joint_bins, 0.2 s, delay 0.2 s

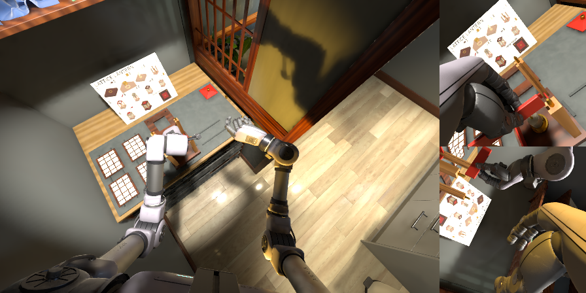R joints 8 -3 100 -110 63 36, 540 -21 423, 91 36 -22, -34 93 11, 50, tips 15 14 124, 23 79 125, 5 79 125, -11 40 66, -27 38 60. L joints 5 3 118 159 92 -145, 483 234 275, 4 0 -100, -76 -65 -3, 0, tips 14 -38 124, 21 -54 125, 5 -52 125, -12 -43 56, -28 -40 51. Torso joints 712. Base. Camera 215 7 949, 36 5 -93, 13 -99 0

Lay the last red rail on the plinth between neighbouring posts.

128 128 128 128 128 128 132 128 128 128 128 128 128 128 128 128 128 128 128 128 128 128 128 127 127 127 127 129 0 128 128 128 128 128 128 128 128 128 128 128 128 128 128 128 128 128 128 128
